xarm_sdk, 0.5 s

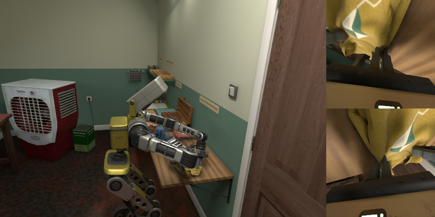R 338 -175 781, 37 -28 -89, 91 32 27, 7. L 449 -161 781, -21 -41 -89, 96 11 -27, 6. Base. Camera -30 -1246 1570, 19 93 -31, 98 -19 3
right.set_servo_cartesian([338.0, -175.3, 780.9, 162.8, 21.9, 103.0])
right.set_gripper_position(57)
left.set_servo_cartesian([448.8, -161.3, 781.4, -162.9, 21.8, 103.1])
left.set_gripper_position(48)
base.move(0.0, 0.0, 0.0)

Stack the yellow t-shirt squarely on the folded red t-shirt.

right.set_servo_cartesian([336.8, -168.6, 826.2, 162.8, 21.8, 103.0])
right.set_gripper_position(44)
left.set_servo_cartesian([449.8, -153.8, 827.0, -162.9, 21.8, 103.1])
left.set_gripper_position(43)
base.move(-0.1, 0.0, 0.0)
